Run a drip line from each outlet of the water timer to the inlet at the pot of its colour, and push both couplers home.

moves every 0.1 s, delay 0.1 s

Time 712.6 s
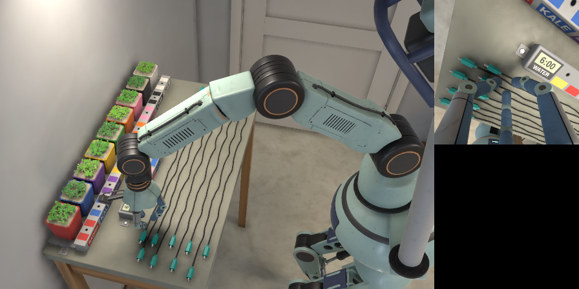C548 R453755408501600500525499597021t500482646i516509647m484509647e530654420

R500511501503500500500
R500510500
R499508496
R498504492
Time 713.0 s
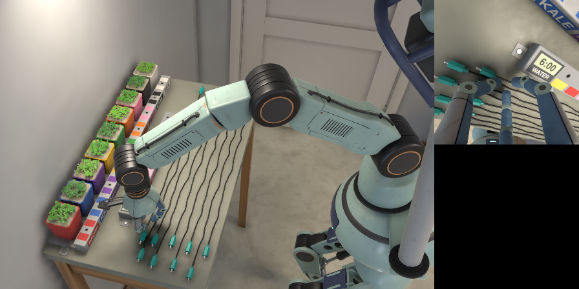C548 R453759409502600507526493596021t500482646i516509647m484509647e528657418

R498499490
R498495491
R499491495498500500500
R500487498494500501500
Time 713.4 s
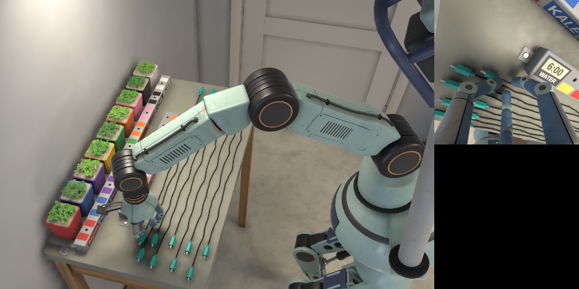C548 R452759405502600507526493596021t500482646i516509647m484509647e528657417

R502488499489500503500
R503492497485500504500
R503495496483500504500
R502497497483500504500
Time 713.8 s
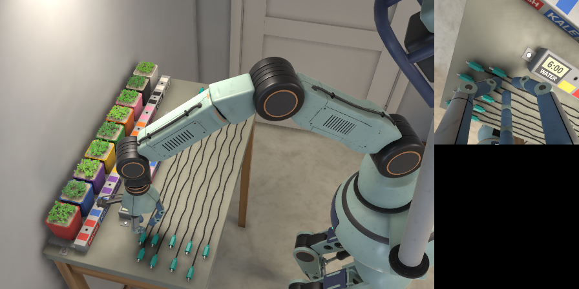C548 R453754403497599489526511596021t500482646i516509647m484509647e531651422

R501498498486500504500
R501498498490500503500
R501500499494500501500
hold
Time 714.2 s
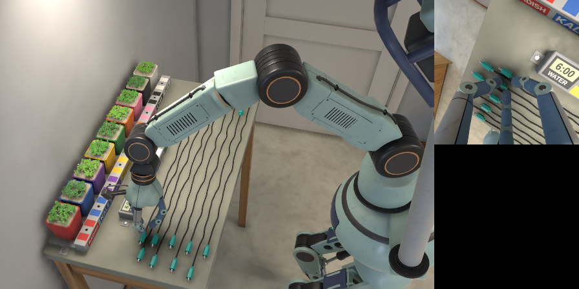C548 R453753402492595471524530592021t500482646i516509647m484509647e533649426

R500500500
hold
R500500500
hold
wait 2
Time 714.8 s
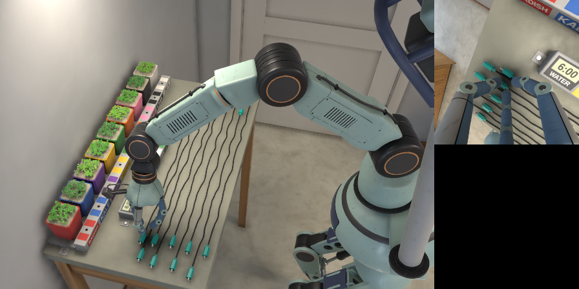C548 R453753402492595470525531592021t500482646i516509647m484509647e533649426

R500500501502496500500
R499499501504491499500
R499499501506487498500
R499499502508485497500
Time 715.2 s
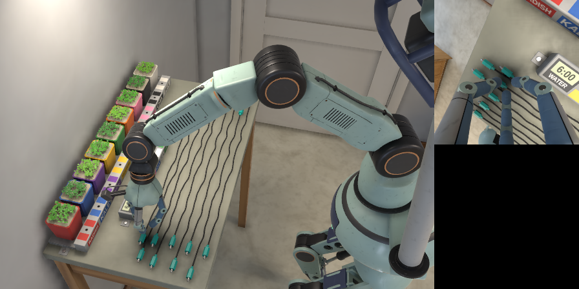C548 R453753402496596474517527595021t500482646i516509647m484509647e532650425

R499499501508484497500
R499500501508484497500
R499500502508484497500
R500502502508484497500
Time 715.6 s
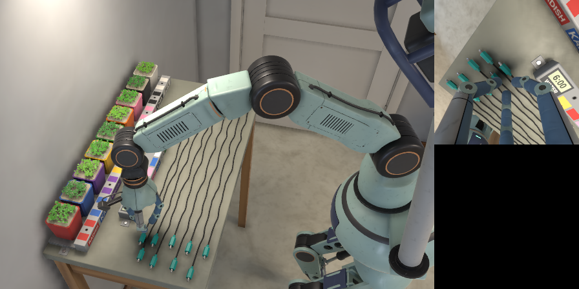C548 R453753403505599485494515599021t500482646i516509647m484509647e529655422

R500504501507486498500
R500507501506488498500
R500509500504493499500
R501512499502497500500
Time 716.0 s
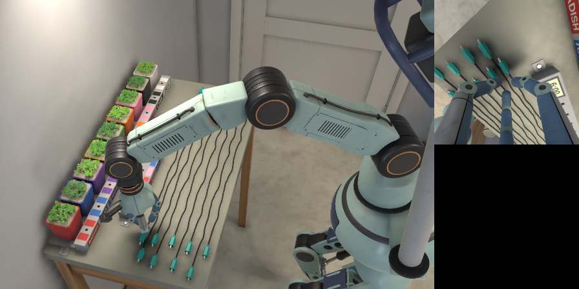C548 R453756404510599497475506597021t500482646i516509647m484509647e526660419

R501513500
R500512500
R498509501
R495506501
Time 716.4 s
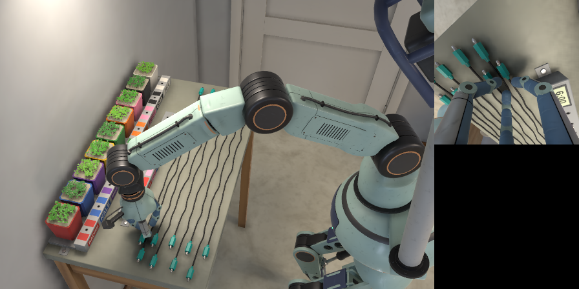C548 R453761404510599498474505596021t500482646i516509647m484509647e525662418

R493503502
R492500502
R492500502
R492499502
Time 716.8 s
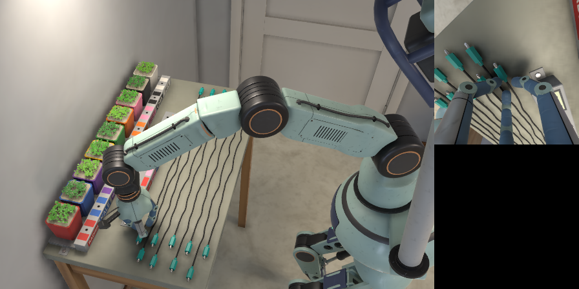C548 R450761405510599498474505596021t500482646i516509647m484509647e523666419

R494493501
R497488501499502500500
R501488501496507501500
R502490501494511502500
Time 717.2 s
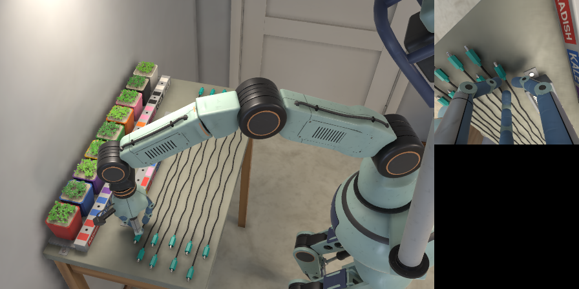C548 R448758405510599496476506597021t500482646i516509647m484509647e523666419

R502492501493514502500
R502495501492516502500
R503496501492516503500
R504496501492516503500
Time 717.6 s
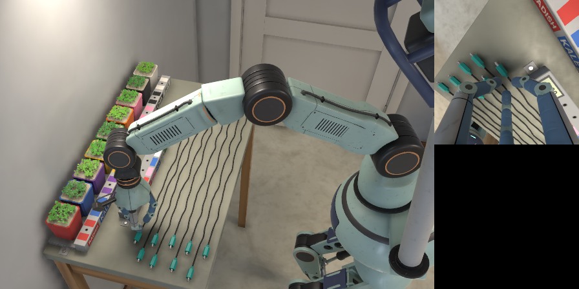C548 R449755405503598482500518598021t500482646i516509647m484509647e527658424

R504497501492516503500
R503498501492515502500
R502498501494513502500
R501498500496509502500
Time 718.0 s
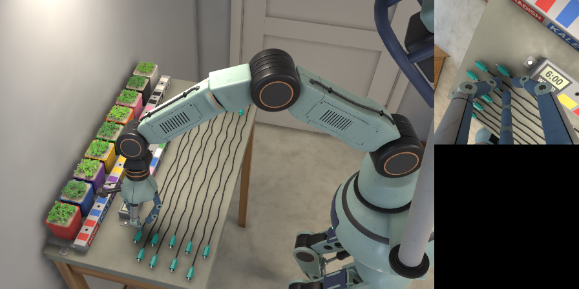C548 R450754405495596473519528594021t500482646i516509647m484509647e530653427

R501499499498504501500
hold
hold
hold
hold
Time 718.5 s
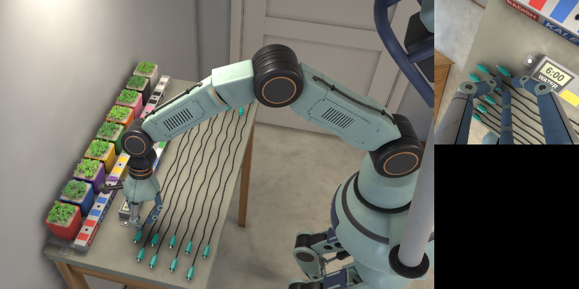C548 R450753405492595470524531592021t500482646i516509647m484509647e531651427

R496506495
R493512491501501500500
R493515490502501499500
R495514492
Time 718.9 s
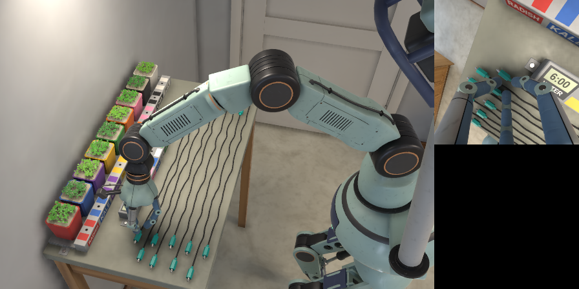C548 R448757402493596472525529592021t500482646i516509647m484509647e529655426

R497513496501501500500
R499510499
R500507498
R499504497
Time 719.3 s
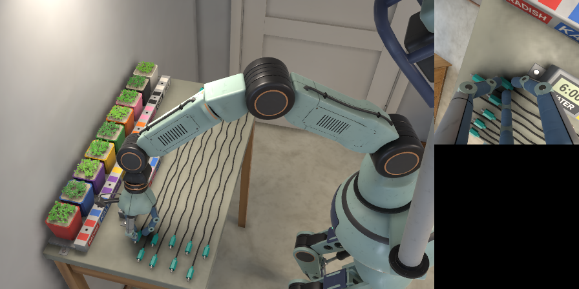C548 R447762401492596473526528592020t500482646i516509647m484509647e527658425

R499503496501500500500
R499503495503500499500
R499502496t500498502
R499503497t500497502m500501500
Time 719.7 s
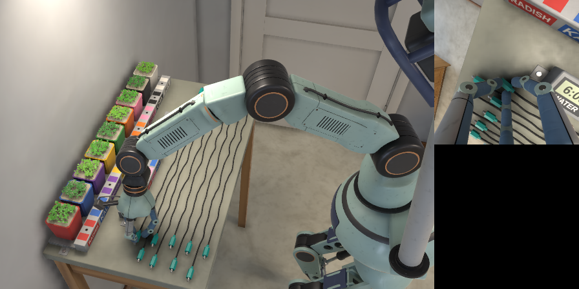C548 R447762399493597475526526593020t500483646i516509647m484509647e527658423

R500503499
hold
Rt500497502
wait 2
R500502499497499500500t500499500i496497500m504497500
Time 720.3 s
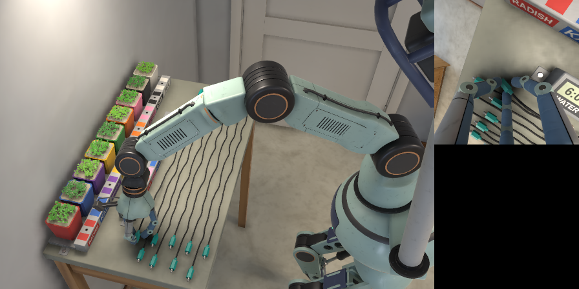C548 R447762399493597475526526593021t500482647i516509647m484510647e527658423

R500501498494499501500
R500501498493500502500i496497500m504497500
R500500499494500502500t500501499i499499499m501499499
R500499499496500501500t500508497i492496496m507496496
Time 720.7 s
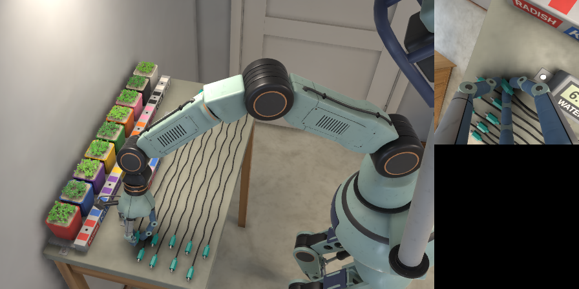C548 R447762398491594467525534591016t500481647i513507647m488507647e527658425

R500498500t500509497i490495495m509495495
R501493504i490495495m510494495
R502487507t500506497i490495494m511494494
R503483509t500507497i489495494m512494494
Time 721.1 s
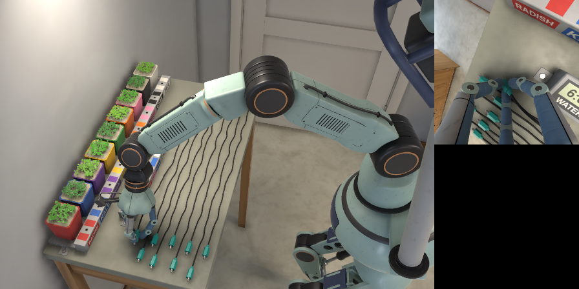C548 R447759400491593465524536590011t500485646i511505646m489506646e528656426

R503484508i488495493m513494493
R502490505t500508496i487494492m514494492
Rt500509496i486494492m515493492
Rt500510495i485494492m516493491
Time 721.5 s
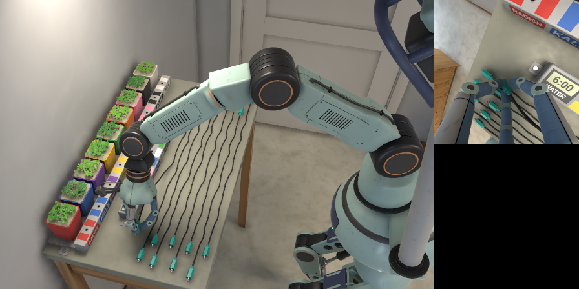C548 R448754402491593465524536590010t500486645i511505645m489506646e530653428

Rt500511495i484493491m517493490
R500498501t500511494i483493490m518492489
R499490504502497499500t500512494i482492489
R497479509504493499500t500512493i481492488m519491487
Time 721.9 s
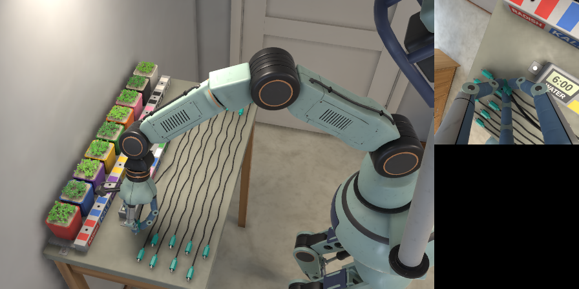C548 R448754402491593465524536590009t500486645i511505645m490506645e530653428

R495467515507486499500t500513493i480491487m520490487
R494460521510481499500t500514492i479491486m521490486
R494461526512478499500i478490485m522489485
R493465529513476500500t500515492i477490485
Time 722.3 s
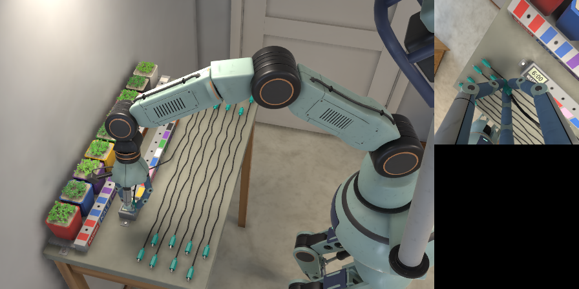C548 R446737412500597478499522597009t500487645i511505645m490506645e530653428

R492470532514476501500t500516491i476490483m524488483
R493475533513477502500
R493479535513476503500t500517490i474489482m525487482
R493483536512476504500i474488481m526487480
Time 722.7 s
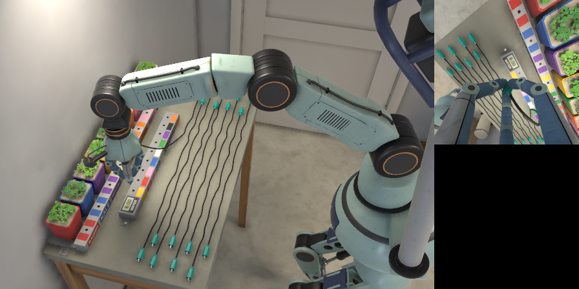C548 R443726427501600497463503593008t500487645i510505645m490506645e529655429

R493488537512476505500t500518489i473488480m527487479
R492491538511476507500t500519488i472488479m528486478
R492494540511476508500i471487478m529486478
R493498540510477509500
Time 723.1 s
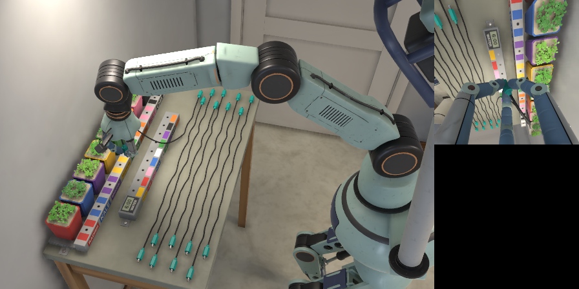C548 R439722441492599511437486576008t500488644i510505645m490506645e531652431

R493502542509476510500t500520487i470486476m530485476
R493507542508476510500t500521487i469486475m531484475
R493514542507476511500t500522486i468485474m532484474
R493521542506477511500i467485473m532484473
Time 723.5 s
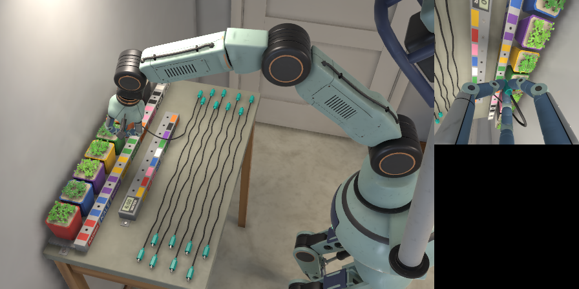C548 R435725462469594517417465543008t500488644i510505645m490506645e538644439

R495529535505479511500i466485472m533483472
R496535526503483509500t500523485i466484471m534483471
R498531515501490505500t500524484i465484470m534482469
R499522505i465484468m535482468
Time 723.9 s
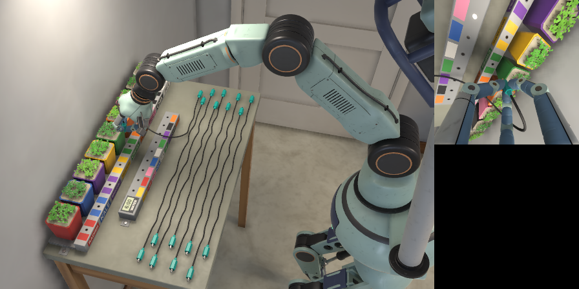C548 R433737474455588512414453520007t500488644i510506645m490506645e538646446

R500512500t500525483i464483467m536482467
hold
R500500500t500526482i463482466m537481465
Rt500526481i462482464m537480464
Rt500527481i462482463m538480463
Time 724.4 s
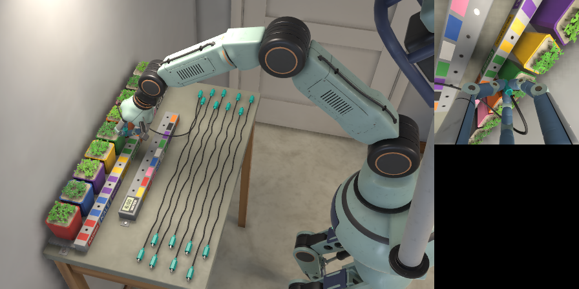C548 R433740474455588512414453520007t500489644i510506645m491507645e537647446

Rt500527480i461481462m538480461
Rt500528480i461481461m539479460
hold
R500502500
R500509500500500499500
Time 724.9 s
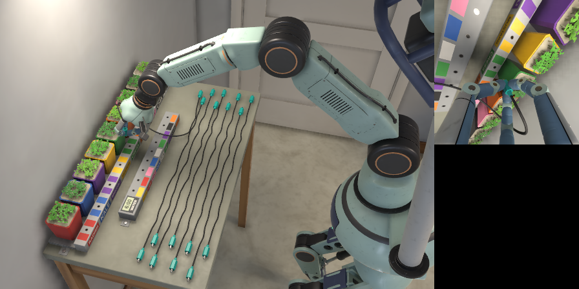C548 R433741474455588512414453520007t500489644i510506645m491507645e537647446

R501517501499500497500
R501521501499500496500
R501521501499500497500
R501517500500500498500t500527480i460481460m539479459
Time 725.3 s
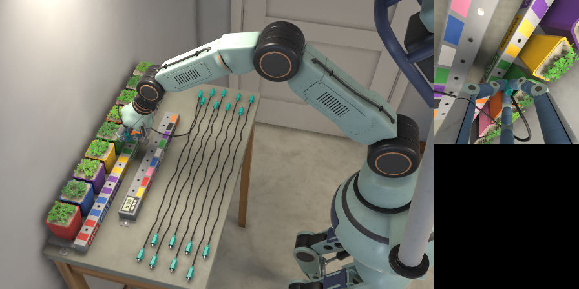C548 R433749474459590511412457521007t500489644i510506645m491507645e534651447

R500511500
R500510499
R500511500
R499515501
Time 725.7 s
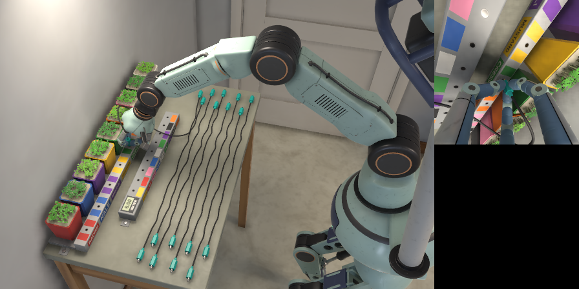C548 R434752474459591511412458520007t500490643i509507645m491507645e533653447

R499518501t500525482i461480461
R500520500t500526480i463477461m537476461
R500523500
R499522501
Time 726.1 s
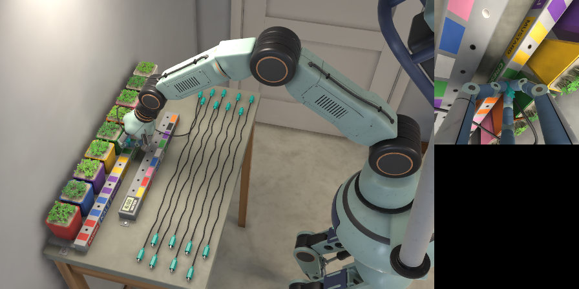C548 R434755474458590511412457520006t500493640i509509645m491509645e532654448

R498515501t500523484
R498509501
R498503501
R499500501
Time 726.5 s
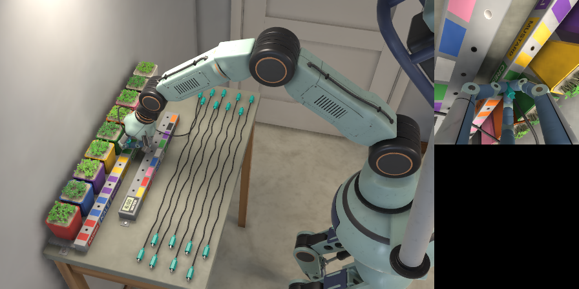C548 R434755474459590511412457520006t500492640i509508645m491508645e532654447

R499499501
R499499501
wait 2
Rt500514492i478486484m522486484
Rt500501500i499500500m501500500
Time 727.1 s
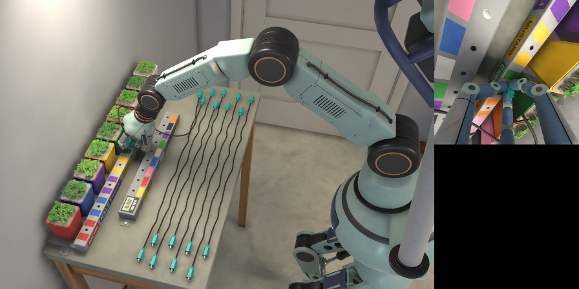C548 R434755474459591511412458520007t500491641i510508645m490508645e532654447

R500499501t500498500i501501500m498501500
R499498501t500496500i503502500m497502500
R499497500t500490501i509505499m491505499
R500495500t500485503i511505500m489504500
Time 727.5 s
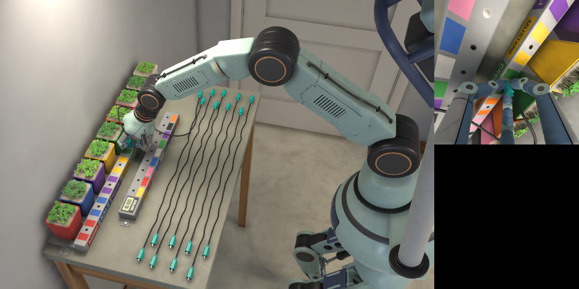C548 R434754474459591511412458520017t500485642i514510646m486510646e532654447

R501490500t500487504i508503501m492503501
R502484500t500489504
R502479500t500498502m498500501
R503476501t500502500i501500500
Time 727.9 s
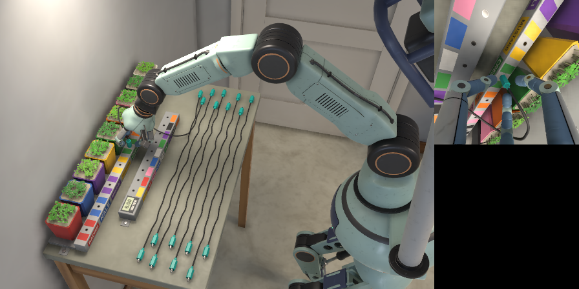C548 R434748474459591511412458520037t500471647i522513646m478513647e534650447

R505467506499496498500t500503500
R509459512499491495500
R516457522499484492500
R523464531499478490500
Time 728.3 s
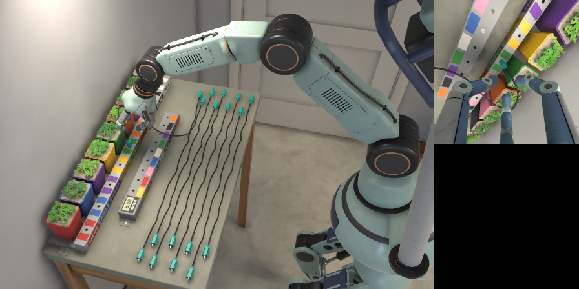C548 R437734478463592507408462512036t500474647i522513646m478513647e538646448

R527472537499475488500
R528480538501475488500
R527488538502475488500
R527493537503475488500
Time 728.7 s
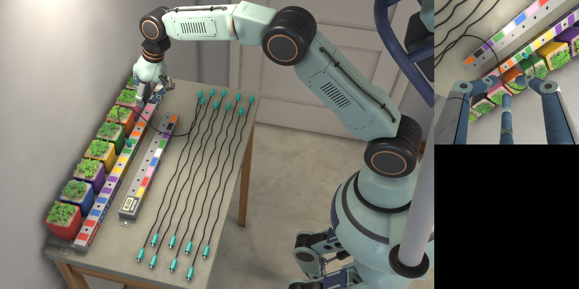C548 R451722495480598496406480473036t500474647i522513646m478513647e540648459

R527498537504475489500
R527501536505476490500
R527504535506476490500
R527508533507475490500
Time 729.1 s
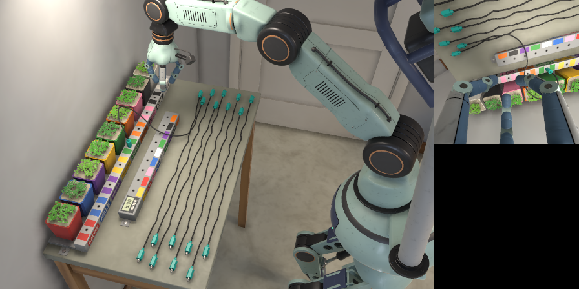C548 R463722510496600498420496440036t500474647i522513646m478513647e539654466

R527512533508475491500
R526516533509476492500
R525522532510475493500
R523529529510475494500
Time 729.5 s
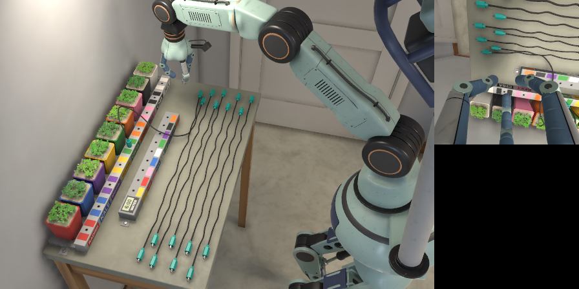C548 R475729525507599511448513416036t500474647i522513646m478513647e541654469

R521538525511476495500
R517542519510478496500
R511540511508482497500
R505533505506488499500
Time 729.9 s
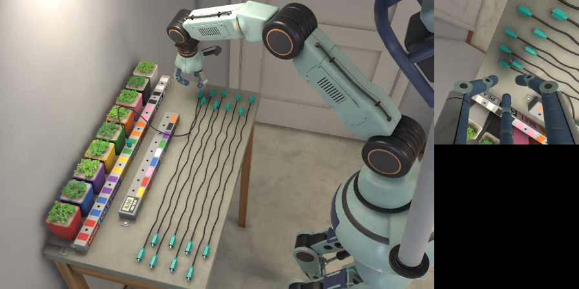C548 R482746534507596527479528406036t500474647i522513646m478513647e543652469

R502524501503494500500
R501516500
R500508500501500500500
hold
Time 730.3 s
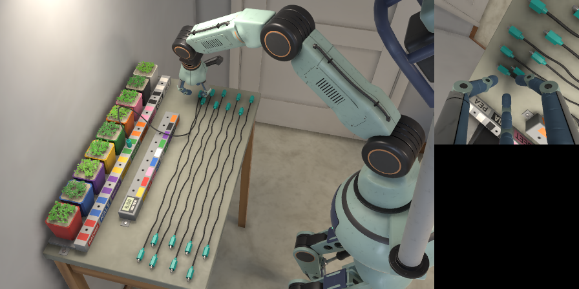C548 R483753535505595530484531406036t500474647i522513646m478513647e542654470

R500501500
hold
hold
hold
R503506506499500500500t500505500i496498500m505497500
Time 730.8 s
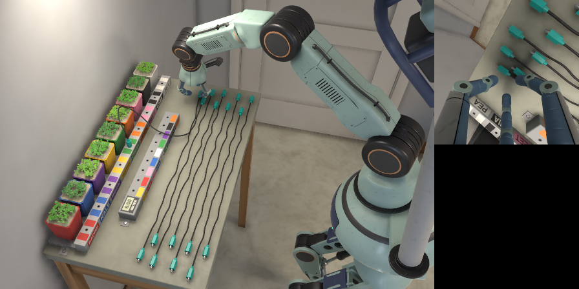C548 R483753535505595531484531406036t500474647i522513646m478513647e542654470

R505512511498500500500
R505515512t500505500i496498500m505497500
R504514509499501501500t500504500i496497500m503498500
R503512504499501501500t500501500i499499500m502499499
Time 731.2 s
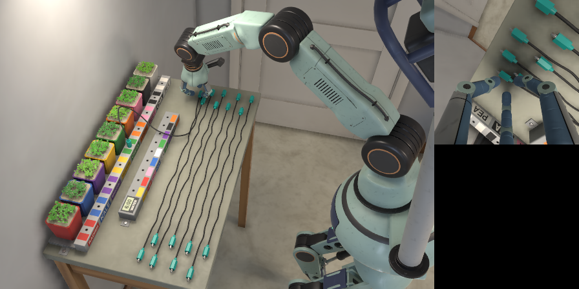C548 R484758538506596529484529406027t500479647i519511646m482510647e541657472

R501510502499500500500t500501499i500499500m502499499
R500509502t500501500i501502502m501500500
R500506503
R501504504499500500500i501504502
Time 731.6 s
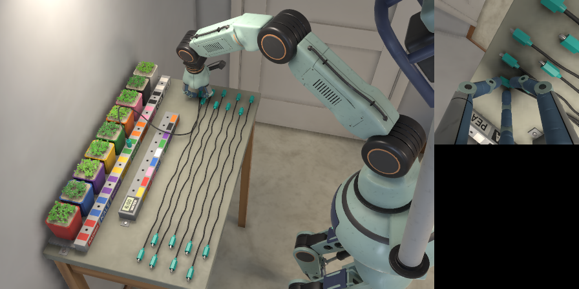C548 R485762540505596528483528406019t500482646i514506644m484509646e541660475

R501503504498500501500m501499499
R501503503498500501500i501502501
R501503502
hold
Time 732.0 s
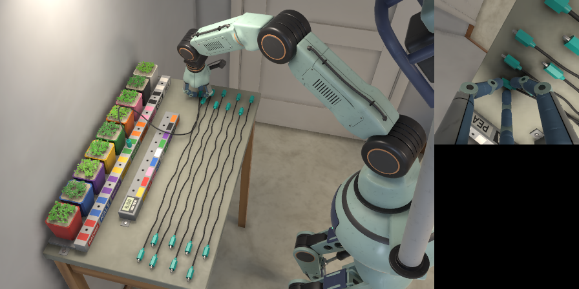C548 R485762541504596526483526405017t500485645i515508646m485508646e541660476

hold
Ri501501500
hold
hold
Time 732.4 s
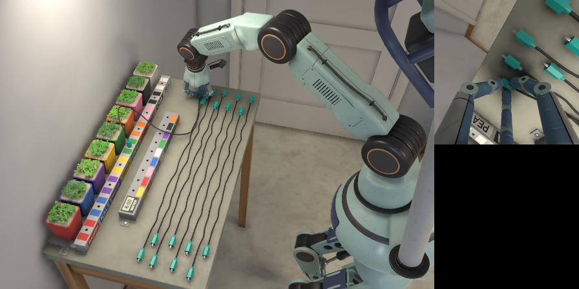C548 R485762541504596526483526405017t500485645i515508646m485508646e541660476

Ri500501500
hold
R500499499
R500495497
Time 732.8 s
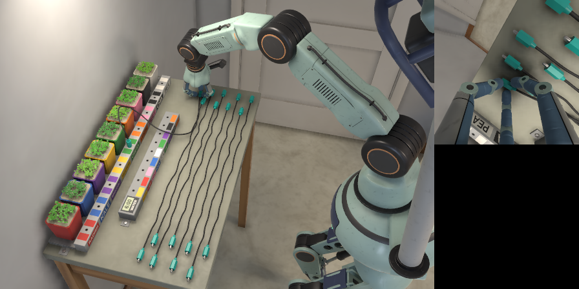C548 R485762541504596526483526405017t500485645i515508645m485508646e541660476

R497489493501500500500
R494483489502500499500t500499500i501501501m499501501
R494484487503500499500t500499500
R494486488503500499500i501500501
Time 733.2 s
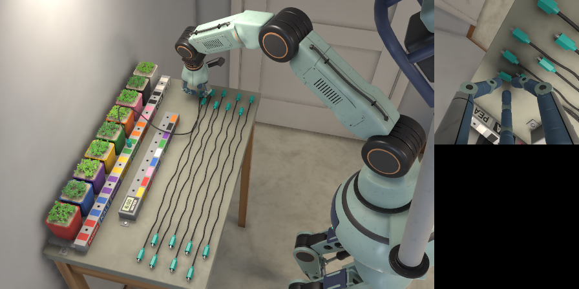C548 R484756538505596528483528406020t500482646i515509646m485509646e541657473

R496492493502500500500
R498496497501500500500
hold
hold
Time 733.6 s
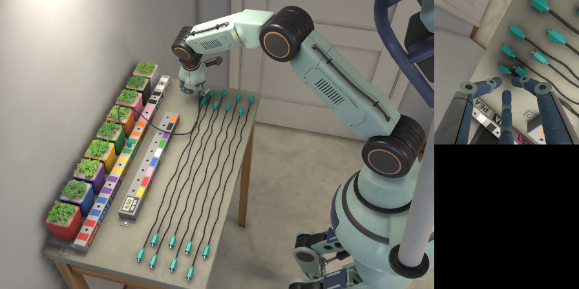C548 R482753535506595530483531406021t500482646i516509647m484509646e541654470

hold
R501500501497504500500
R503500501494509500500
R504500502492513501500
R505499502490515501500
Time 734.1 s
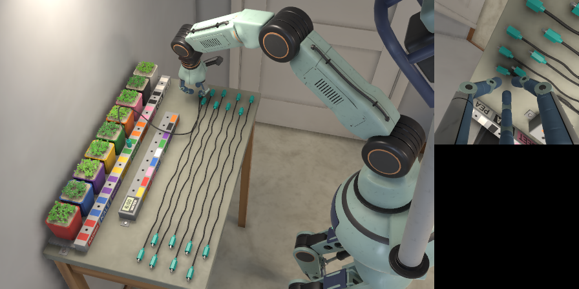C548 R483753535507596526477527406021t500482646i516509647m484509646e541656471

R506499503489516500500
R506500503490515500500
R505504502490514501500
R505506502491512501500
